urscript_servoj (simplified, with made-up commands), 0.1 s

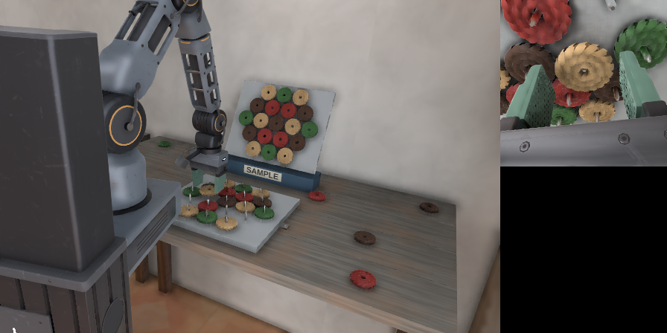R joints 20 32 131 0 17 -4, 372 -111 68, 1 0 -100, 27 96 0, 62. Torso joints 556. Base. Camera -575 -404 524, 91 17 -37, 20 -98 6
servoj([0.3426, 0.5558, 2.2860, 0.0051, 0.2944, -0.0748])
rq_move(86)
set_torso([0.556])
set_base([0.000, 0.000, 0.0000])

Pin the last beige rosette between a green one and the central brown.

servoj([0.3427, 0.5562, 2.2861, 0.0054, 0.2935, -0.0750])
rq_move(151)
set_base([0.000, 0.000, 0.0002])
